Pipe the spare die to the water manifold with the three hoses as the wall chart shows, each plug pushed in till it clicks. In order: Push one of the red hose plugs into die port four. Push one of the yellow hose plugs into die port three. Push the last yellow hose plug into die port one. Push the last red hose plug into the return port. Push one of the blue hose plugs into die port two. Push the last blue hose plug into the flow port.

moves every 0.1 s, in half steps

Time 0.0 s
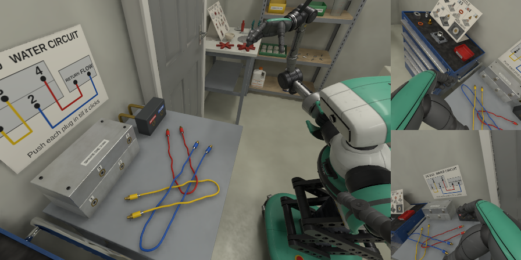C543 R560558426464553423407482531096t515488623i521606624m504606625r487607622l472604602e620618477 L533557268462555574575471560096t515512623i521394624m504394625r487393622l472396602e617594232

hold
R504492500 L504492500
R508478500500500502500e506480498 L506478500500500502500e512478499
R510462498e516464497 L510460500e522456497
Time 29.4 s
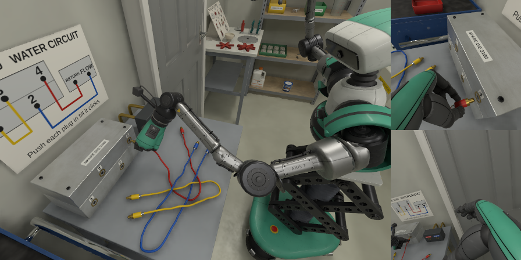C543 R569530482445553435418482555096t515488623i521606624m504606625r487607622l472604602e649588510 L446623367457581538532474591003t515467624i516443625m507455563r490458556l478459551e538610324

L502496500496498494500
hold
L500498500500500500500
hold
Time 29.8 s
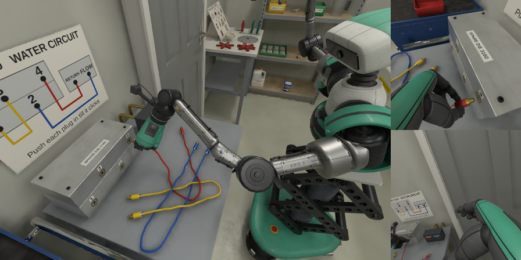C543 R569530482445553435418482555096t515488623i521606624m504606625r487607622l472604602e649588510 L446622367458583537531475592003t515467624i516443625m507455563r490458556l478459551e537609326

hold
L498500498
L494500498
L490500501
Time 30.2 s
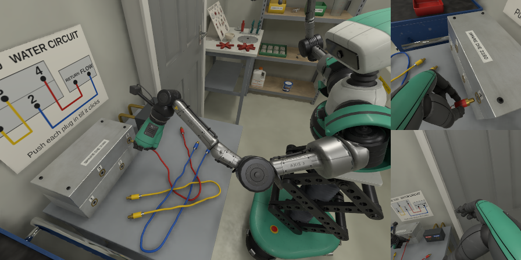C543 R569530482445553435418482555096t515488623i521606624m504606625r487607622l472604602e649588510 L446622367459583537531474592003t515467624i516443625m507455563r490458556l478459551e537609326

L490500502
L492498504
L494498502
L494498502
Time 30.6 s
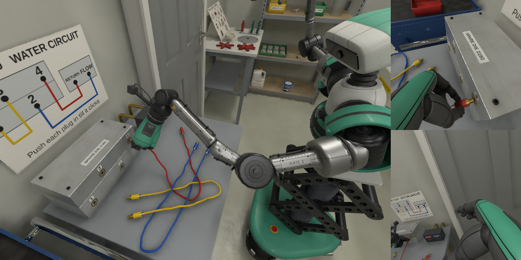C543 R569530482445553435418482555096t515488623i521606624m504606625r487607622l472604602e649588510 L444622367459583537531474592002t515467624i516443625m507455563r490458556l478459551e537608328

L494498502
L494498502500500498500
L494498504498500496500
L494498504498500494500t506473488r500499500l500499500
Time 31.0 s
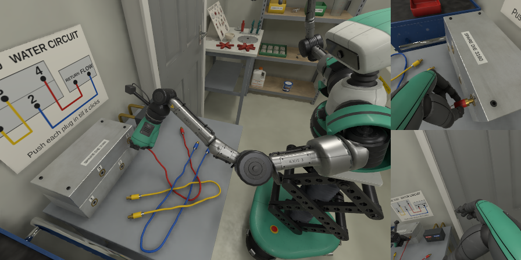C543 R569530481445553435418482555096t515488623i521606624m504606625r487607622l472604602e649588510 L443622367460584537530474592002t514466624i516443625m507455563r490458556l478459551e536607330

L492498504498500494500
L494498504
hold
hold
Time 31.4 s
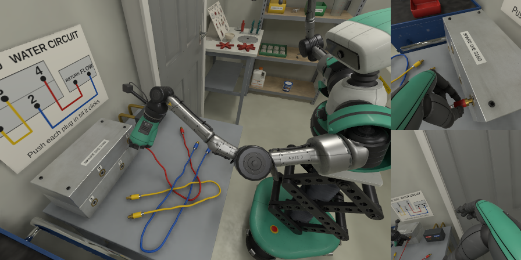C543 R569530481445553435418482555096t515488623i521606624m504606625r487607622l472604602e649588510 L442622368462585536529475592002t514466623i516443625m507455563r490457556l478458551e536605332

L496498504500500496500
L496496504498500492500
L494496504496500490500
L494496506496500492500
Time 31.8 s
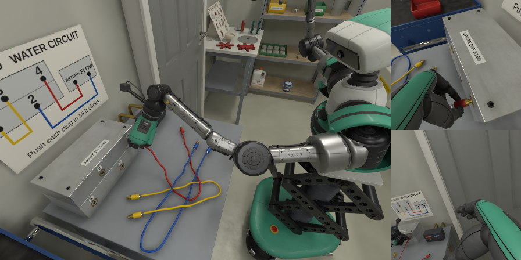C543 R569530481445553435418482555096t515488623i521606624m504606625r487607622l472604602e649588510 L442621368466588534528475593002t514466623i516443625m507455563r490457556l478458551e535602335

L494498506
L494498504500502498500
L494500504
Lt507475489
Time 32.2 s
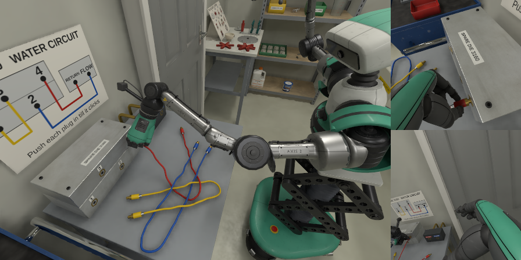C543 R569530481445553435418482555096t515488623i521606624m504606625r487607622l472604602e649588510 L442621368469589533528475593002t514465623i516442625m507455563r490457556l478458551e535600337

hold
hold
hold
L498500500t505483494i503518493
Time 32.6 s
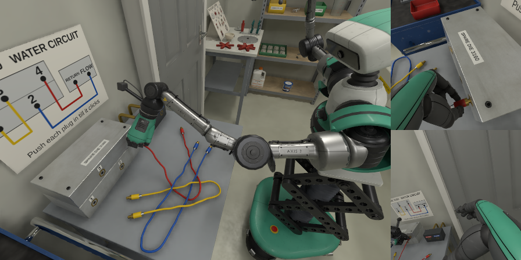C543 R569530481445553435418482555096t515488623i521606624m504606625r487607622l472604602e649588510 L442621368469589533528475593002t514465623i516442625m507455563r490457556l478458551e535600337

L498502498502500502500t501496499i501504499
L502504496502498506500t500501500i500499500
L508504498505498512500t500501500i500499500
L516506495507498518500t500501500i499498500
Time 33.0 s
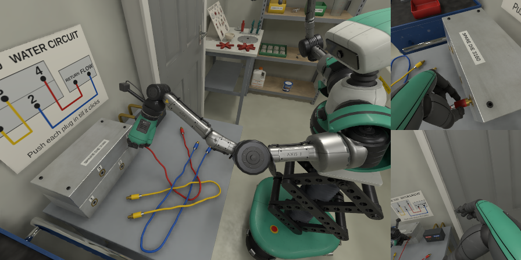C543 R569530482445553435418482555096t515488623i521606624m504606625r487607622l472604602e649588510 L442622368465587535528475593005t515468624i516440626m507455563r490457556l478458551e536603334

L520506493511498521500t500502500i500498500
L522504493511498521500t500503499i500497499e517540441
L518502495509498520500t500503499
L512502497t500501500i499497500m500500502r500501502l500501501
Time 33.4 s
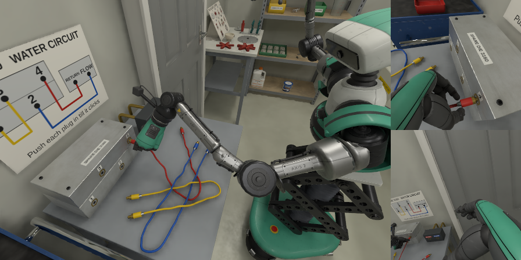C543 R569530481445553435418482555096t515488623i521606624m504606625r487607622l472604602e649588510 L446622367451578539531473591009t515470623i516438625m507455563r490457556l478458551e539612323

L504502500t500500501m500499504r500502504l501502505
Lm500500505r500501503l500501503
Lm499501508r500501506l501501505
Lt501498501i501504500m499502508r500501506l501501505
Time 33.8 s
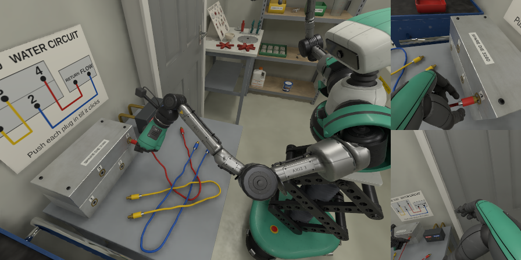C543 R569530482445553435418482555096t515488623i521606624m504606625r487607622l472604602e649588510 L446623367450577540531473591010t514470624i515435626m506456570r490459562l478460556e539612322

Lt501496500i501506500
L502500500t501495500i501506500r500500503
Lt500495500i500506500
L502500500t500496500i501506500
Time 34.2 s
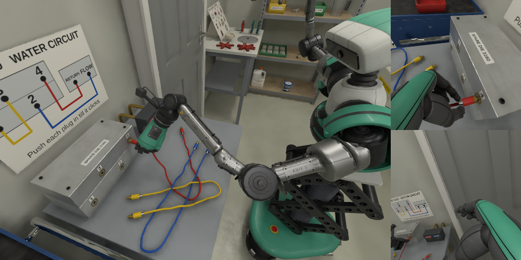C543 R569530482445553435418482555096t515488623i521606624m504606625r487607622l472604602e649588510 L446623367451577540531473591002t515466624i516442626m506457574r490460566l479461560e539612322

Lt500496500i501506500
Lt500495500i500502499
Lt500495499i501508498
L498498502t501483494i503519493m500500497r500500498l500500498
